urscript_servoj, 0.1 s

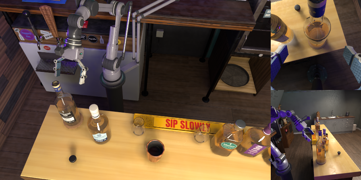R joints 60 -25 58 2 53 -1, 182 -305 238, 33 -51 -80, -86 -50 -3, 106. Camera 782 -432 928, -46 37 -81, 62 79 1
servoj([1.0530, -0.4343, 1.0081, 0.0406, 0.9248, -0.0118])
rq_move(1)

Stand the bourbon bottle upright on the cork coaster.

halt
